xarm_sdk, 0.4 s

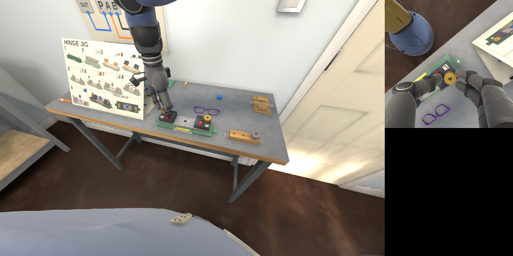R 472 298 82, 1 -1 -100, 58 82 0, 28, tips 0 -26 176, 15 24 177, -15 26 178. Base. Camera 128 29 426, 61 25 -75, 38 -93 0
arm.set_servo_cartesian([471.7, 298.3, 82.4, 179.9, 0.8, 144.9])
arm.set_gripper_position(159)
arm.move_thumb(0.0, -26.1, 175.7)
arm.move_index(15.2, 23.8, 177.4)
arm.move_middle(-15.2, 26.0, 178.5)
base.move(0.0, 0.0, 0.0)

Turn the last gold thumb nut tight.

arm.set_servo_cartesian([471.7, 297.8, 84.1, 179.9, 0.8, 146.5])
arm.set_gripper_position(182)
arm.move_thumb(0.0, -27.8, 176.7)
arm.move_index(15.2, 27.3, 178.1)
arm.move_middle(-15.2, 27.0, 178.5)
